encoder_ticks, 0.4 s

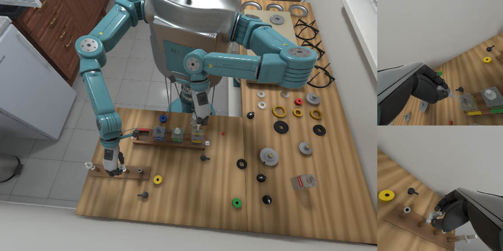R joints 96 13 -107 58 69 -48 51, 679 -89 124, 0 0 -100, 99 12 0, 17, tips 15 31 124, 24 64 125, 7 61 125. L joints 120 35 -103 128 76 -102 125, 429 168 261, 0 0 -100, -80 -60 0, 0, tips 15 -37 124, 25 -52 126, 7 -52 126. Torso joints 320. Base. Camera 750 233 893, -40 -14 -90, -33 94 1
3137,2197,833,2703,2837,1503,2632,17,15,31,124,24,64,125,7,61,125,3416,2449,881,3503,2916,890,3474,0,15,-37,124,25,-52,126,7,-52,126,320,0,0,2048

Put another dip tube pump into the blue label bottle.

3135,2196,833,2702,2836,1504,2633,5,16,36,124,24,58,125,7,53,125,3416,2449,881,3503,2916,890,3474,0,16,-45,122,23,-48,124,6,-48,124,320,0,0,2048
